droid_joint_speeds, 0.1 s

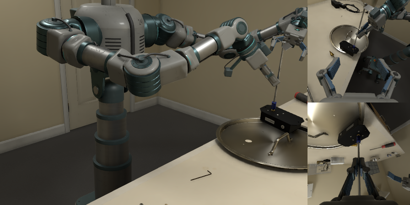R joints 79 -10 -67 78 -129 71 -141, 521 275 161, 40 57 -72, -71 69 15, 4. L joints 48 66 -10 76 -59 104 -47, 473 444 221, 18 -83 -53, -90 -35 25, 96. Torso joints 335. Base. Camera 964 -669 414, -69 65 -33, 68 73 2

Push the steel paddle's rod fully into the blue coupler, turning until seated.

[0.03, -0.12, -0.09, 0.00, -0.30, 0.25, 0.67, 0.99, -0.01, 0.00, 0.00, 0.01, 0.00, -0.01, 0.01, 0.00, 0.001, 0.000, 0.000, 0.00]
